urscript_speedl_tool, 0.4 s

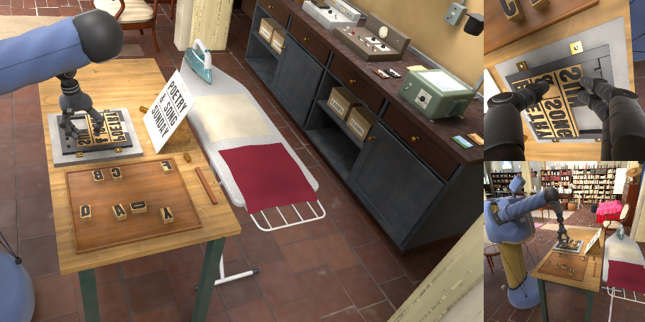R -413 976 1188, 19 98 2, -98 19 -4, 54, tips 0 -39 176, 15 38 178, -15 37 178. Base. Camera 1917, 12 64 76, 98 -18 0

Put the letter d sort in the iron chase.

speedl(in_tool([0.182, -0.160, 0.029, -0.11, 0.29, 1.76]), a=5)
rq_move(164)
set_thumb([0.000, 0.000, 0.000])
set_index([0.000, 0.000, 0.000])
set_middle([0.000, 0.000, 0.000])
set_base([0.000, 0.000, 0.000])
